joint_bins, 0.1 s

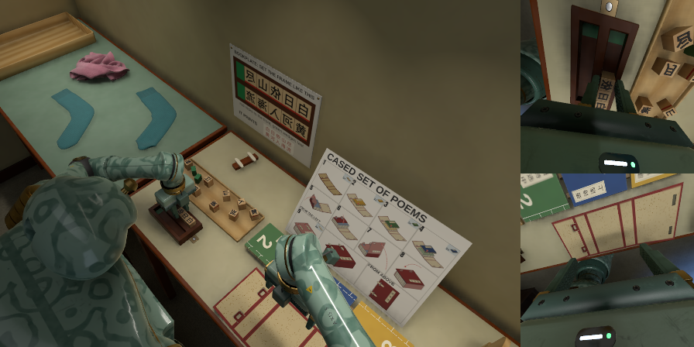R joints 115 59 -87 131 -115 119 -147, 383 -230 215, -1 0 -100, -1 -100 0, 110. L joints 47 49 -42 127 118 -142 -155, 400 240 46, -1 0 -100, 100 1 -1, 29. Torso joints 244. Base. Camera 133 -392 994, 45 46 -77, 72 -69 1

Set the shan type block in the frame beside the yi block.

128 128 128 128 128 128 128 255 135 130 125 130 135 127 132 67 128 128 128 128
